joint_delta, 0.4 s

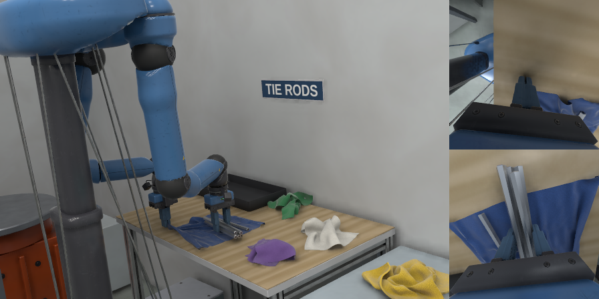R joints -31 -2 92 0 -90 -53, 372 -39 887, 0 0 -100, -100 10 0, 35. L joints -15 -25 111 0 -86 -77, 268 168 881, 0 0 -100, 100 -2 0, 2. Torso joints 845. Base. Camera -632 -1452 1544, 58 78 -22, 79 -61 -9

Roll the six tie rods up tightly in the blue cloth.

R460497518500485540495 L500500500500500500501
